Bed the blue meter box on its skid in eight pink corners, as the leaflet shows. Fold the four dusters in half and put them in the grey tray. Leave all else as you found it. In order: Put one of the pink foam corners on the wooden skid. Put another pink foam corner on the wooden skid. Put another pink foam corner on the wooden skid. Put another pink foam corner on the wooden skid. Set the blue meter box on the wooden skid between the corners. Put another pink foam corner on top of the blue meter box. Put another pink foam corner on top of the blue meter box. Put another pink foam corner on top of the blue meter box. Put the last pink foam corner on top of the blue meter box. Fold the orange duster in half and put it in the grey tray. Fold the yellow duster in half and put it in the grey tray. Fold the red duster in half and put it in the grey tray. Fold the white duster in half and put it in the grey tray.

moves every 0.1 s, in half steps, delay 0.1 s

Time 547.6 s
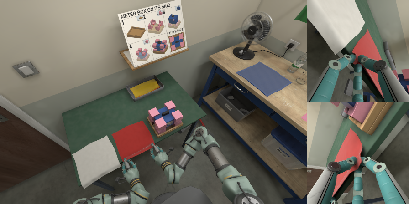C554 R501740335452534581517594471001t500490648i505505648m494505649e573690332 L457740311452534581483406530003t500509649i508495649m491495649e425691244

Rt500514494i488492492m514491491 Lt500490496i491506495m509505495
Ri488491492 Lt500486494i488508492m513508492
Li487509491m514509491
hold
hold
Lt500488494
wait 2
R500490500 L500488500
R499478502 L499478502
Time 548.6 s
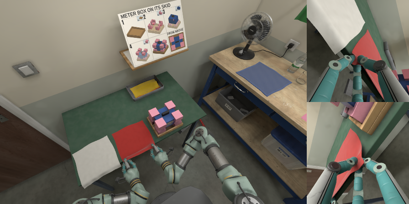C554 R501740335452534581517594471000t500491648i505506648m494505649e573690333 L457740311453534581483406530002t500507648i507494648m491493649e425691244

R497462505 L498462504
R495450506 L497450505
R493436510e497454514 L496434509e488456507
R492426512501500498500 L494424513502500501500e487448509
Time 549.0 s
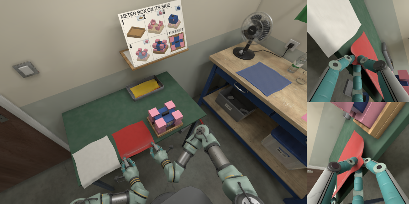C554 R500732336452534581517594470000t500491648i505506648m494505649e573685334 L456732313452535581483406530002t500507648i507494648m491493649e423687244

R489416517503500499500 L494414517e486440511
R488416521 L491414518503500504500
R484416523504500502500 L489412522503500504500
R483418525505500503500 L488414525505500503500
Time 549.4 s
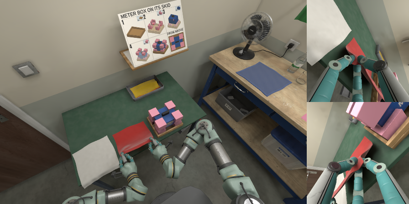C554 R497718340452533581517594472000t500491648i505506648m494505649e574674337 L454717316452533581484406529002t500507648i507494648m491493649e420677245

R482418527507500504500 L485416526505500503500
R483420530507500504500e501434507 L484418528507500504500e491434505
R480422532506500505500e499428506 L483420530507500504500
R479424534506500505500e498432504 L482420533507500504500
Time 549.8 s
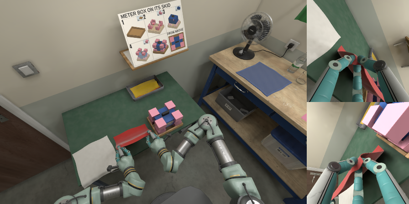C554 R494704346451529583515596476000t500491648i505506648m494505649e574663339 L451703322452529583486404525002t500507648i507494648m492493649e419665246

R476428540507500504500e502442501 L480424537507500504500
R474430543507500504500e502446501 L477428542506500505500
R472434549507500504500 L474432548508500506500
R472434549508500506500 L474432549509500504500
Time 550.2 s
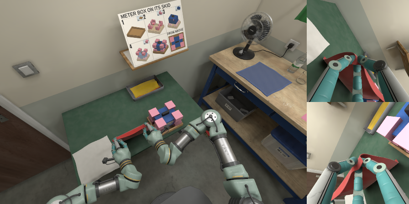C554 R489691354451524584512597480000t500491648i505506648m494505649e574653339 L447689330451524584488403521002t500507648i507494648m492493649e418655246

R474448545509500504500 L474446545507500504500
R476452540507500504500 L476450540507500504500
R480458532505500503500 L482456533
R486466524505500504500 L486464524505500503500
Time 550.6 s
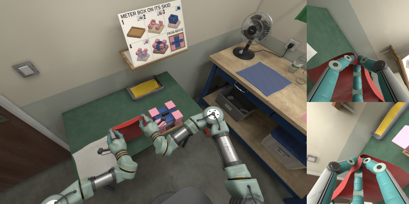C554 R484682362451519585510598484000t500491648i505506648m494505649e574647338 L442681338450519585490402517002t500507648i507494648m492493649e419649246

R490476515 L490474515
R495484511 L493482510504500502500
R497490505
hold
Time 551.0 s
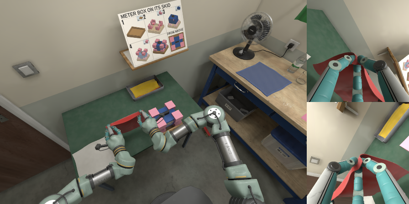C554 R483679365450517585509598485000t500491648i505506648m494505649e574645338 L441677340450517585491401515002t500507648i507494648m492493649e419647246

R501496498
hold
hold
hold
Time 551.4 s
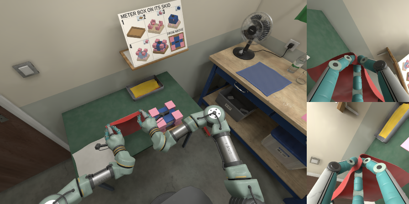C554 R482679365450517585509598485000t500491648i505506648m494505649e574645338 L441677340450517585491401515002t500507648i507494648m492493649e419647246

hold
hold
hold
hold
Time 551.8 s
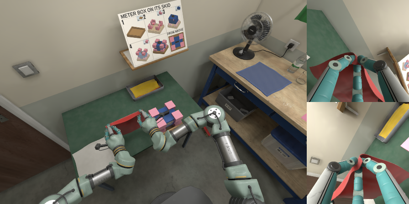C554 R482679365450517585509598485000t500491648i505506648m494505649e574645338 L441677340450517585491401515002t500507648i507494648m492493649e419647246

hold
hold
hold
hold
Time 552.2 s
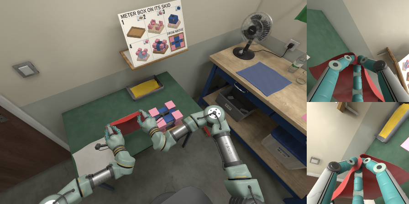C554 R482679365450517585509598485000t500491648i505506648m494505649e574645338 L441677340450517585491401515002t500507648i507494648m492493649e419647246

B505500500
B514499500
B526498500
B535498500
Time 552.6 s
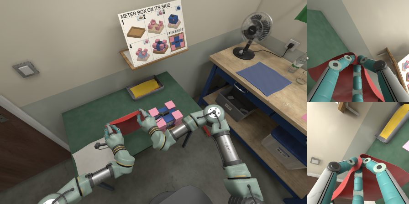C554 R481678369450517585509599486000t500491648i505506648m494505649e571645343 L439676344450516585492401514002t500507648i507494648m492493649e417647251

B542498500
B545497501
B545497501
B540497500
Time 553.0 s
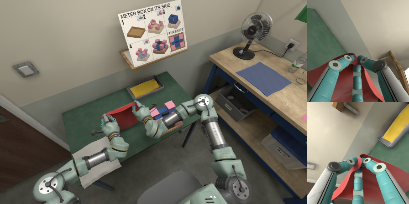C554 R471680387450518585509598485000t500491648i505506648m494505649e563645359 L429678362450517585491402515002t500507648i507494648m492493649e408647267

B532498500
B521499500
B510499500
B503495500
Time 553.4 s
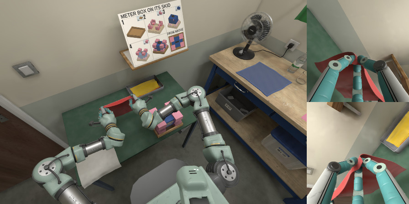C554 R467680396450518585509598485000t500491648i505506648m494505649e559645368 L425678371450517585491401515002t500507648i507494648m492493649e404647276

B504486500
L506496501 B509475500
B514464500
L507504517497500501500 B517454501
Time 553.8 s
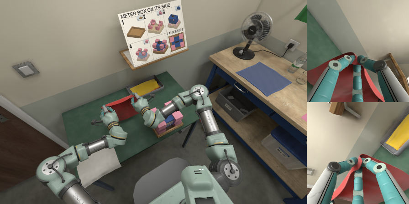C554 R473678401450517585509599486000t500491648i505506648m494505649e565645375 L431677376450517585491401514002t500507648i507494648m492493649e411647284

B520447501
B523441501
B524438500
B524436500
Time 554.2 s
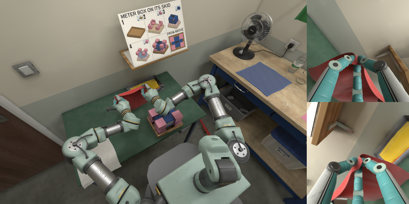C554 R489679422450517585509598485000t500491648i505506648m494505649e581645395 L447677397450517585491401515002t500507648i507494648m492493649e426647303

B523436500
B523439501
B521443501
B519450500
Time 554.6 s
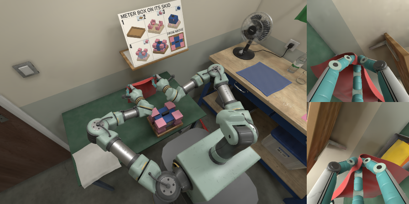C554 R507679444450517585509598485000t500491648i505506648m494505649e598645417 L465677419449517585492401515002t500507648i507494648m492493649e443647324

B516458500
B513467500
B508477500
B504489500
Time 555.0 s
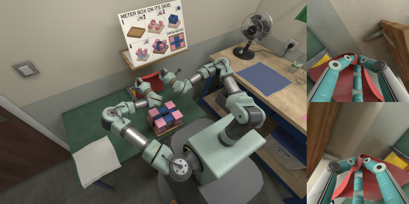C554 R516679456450517585509598485000t500491648i505506648m494505649e607645429 L475677431449517585492402515002t500507648i507494648m492493649e453647336

hold
hold
hold
hold
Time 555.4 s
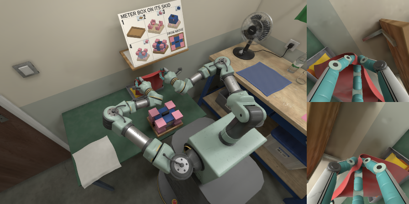C554 R516679455450517585509599485000t500491648i505506648m494505649e608645429 L474677430449517585491401515002t500507648i507494648m492493649e454647337

R507500504500500500500
hold
hold
hold
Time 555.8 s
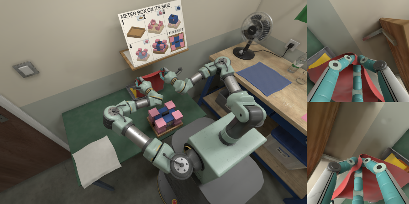C554 R517679456450517585509598485000t500491648i505506648m494505649e608645430 L475677431450517585492401515002t500507648i507494648m492493649e454647337

hold
hold
hold
hold
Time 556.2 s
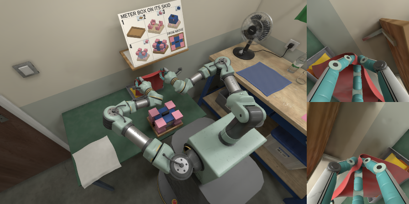C554 R517679456450517585509598485000t500491648i505506648m494505649e608645430 L475677431450517585491401515002t500507648i507494648m492493649e454647337

hold
hold
hold
hold
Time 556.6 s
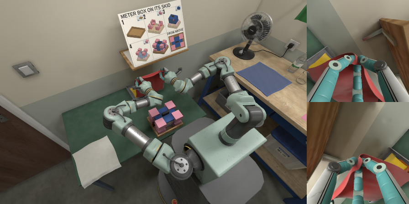C554 R517679456450517585509598485000t500491648i505506648m494505649e608645430 L475677431450517585491401515002t500507648i507494648m492493649e454647337

hold
hold
hold
hold
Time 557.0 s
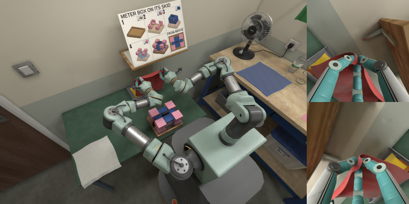C554 R517679456450517585509598485000t500491648i505506648m494505649e608645430 L475677431450517585491401515002t500507648i507494648m492493649e454647337

hold
hold
hold
hold
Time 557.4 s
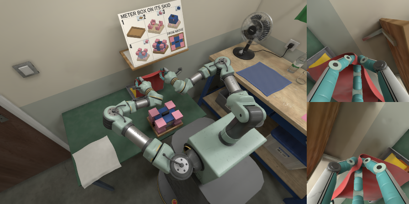C554 R517679456450517585509598485000t500491648i505506648m494505649e608645430 L475677431450517585491401515002t500507648i507494648m492493649e454647337

hold
hold
hold
hold
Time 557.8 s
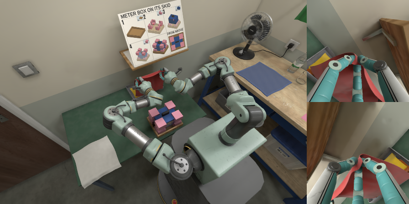C554 R517679456450517585509598485000t500491648i505506648m494505649e608645430 L475677431450517585491401515002t500507648i507494648m492493649e454647337

R497498505 L502498501
R491496513
R489496519 L501500503
R488496521 L499500502
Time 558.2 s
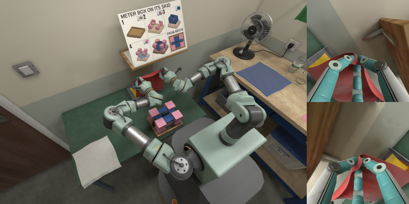C554 R515679458450517585509599485000t500491648i505506648m494505649e608645429 L475677432450517585491401515002t500507648i507494648m492493649e454647337

R489496519 L499500502
R488494521 L501500503
R487496518 L501500503
R489498519 L501500503
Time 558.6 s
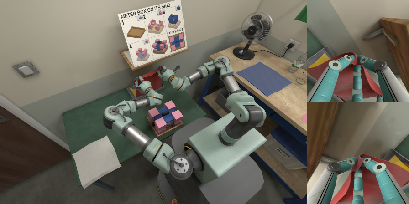C554 R513679462450517585509598485000t500491648i505506648m494505649e606644429 L474678433450517585492401515002t500507648i507494648m492493649e454647338

R492504512 L502506501
R497512505498500499500 L502514501499500497500
R500518500 L501520498
R501520498496500498500 L500522500496500498500
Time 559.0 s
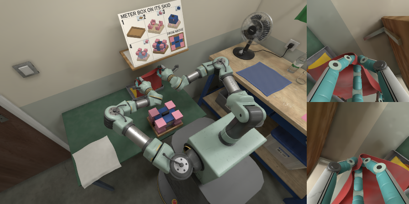C554 R512681464450518585510598485000t500491648i505506648m494505649e606646429 L474680433450518585490402515002t500507648i507494648m492493649e454649338

R501522498 L501522498
R501520498 L500520500
R501522498498500499500 L501520498498500499500
R500518500 L500520500
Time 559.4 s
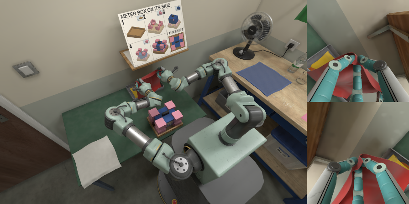C554 R511685464450520584510598483000t500491648i505506648m494505649e605648429 L474685433450520584490402517002t500507648i507494648m492493649e454651339

R498516504496500498500 L496516509496500498500
R496510507 L489510519
R495508511496500498500 L482504527496502498500
R494508513496500498500 L481504529497502496500
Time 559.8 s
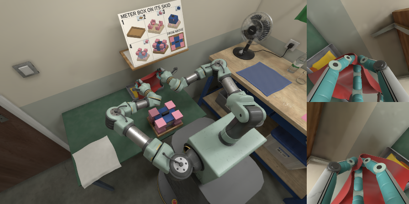C554 R511688466450522584511598481000t500491648i505506648m494505649e604649429 L472687437450522584489402519002t500507648i507494648m492493649e455652339

R494506513496500498500 L481504529497500496500
R494506513496500498500e490494497 L483506530496500498500
R493512514495500497500 L482512531495500497500
R490516520494500495500 L481516531493500496500e515494519
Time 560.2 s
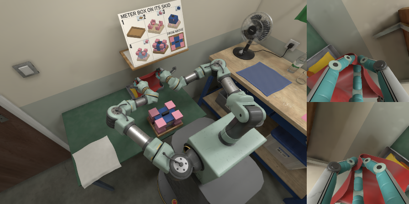C554 R509690469450525583512597479000t500491648i505506648m494505649e603648429 L469689442451525583488403521002t500507648i507494648m492493649e456651341

R488520521492500494500 L481520529494500495500
R489518519493500496500 L486518524493500496500
R493514514495500497500 L489516519495500497500
R496510509496500498500 L494510513495500497500
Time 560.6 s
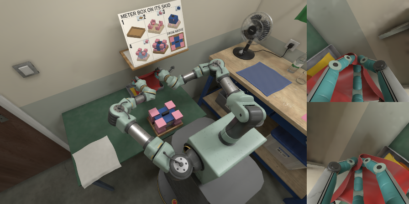C554 R507694473451530582515596475000t500491648i505506648m494505649e601649429 L465693448451529582485404525002t500507648i507494648m492493649e458651344

L497504505
L500500500
hold
hold
